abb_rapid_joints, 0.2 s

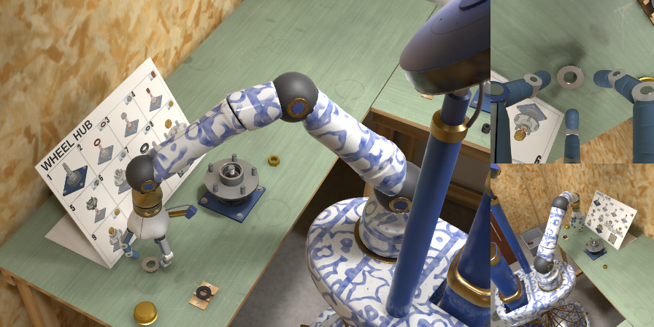R joints -33 39 22 83 -16 59 -55, 424 401 914, 2 3 -100, -40 92 2, 55, tips 0 -36 147, 31 18 147, -31 18 146. Torso joints 494. Base. Camera -353 988 2203, 45 -52 -73, -76 -65 0
MoveAbsJ [-33.3,39.5,22.0,82.8,-16.1,58.7,-54.9], vmax, fine, tool0;
g_MoveTo 55.4;
Set_thumb [0.0,-35.7,146.5];
Set_index [31.1,17.8,146.5];
Set_middle [-30.8,17.7,146.3];
Set_torso [494.3];
Set_base [0.0,0.0,0.0];

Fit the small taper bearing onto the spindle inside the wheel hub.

MoveAbsJ [-33.8,41.6,22.1,80.1,-15.9,60.8,-55.3], vmax, fine, tool0;
g_MoveTo 56.1;
Set_thumb [0.0,-36.4,146.5];
Set_index [31.6,17.6,146.3];
Set_middle [-31.1,17.8,146.4];
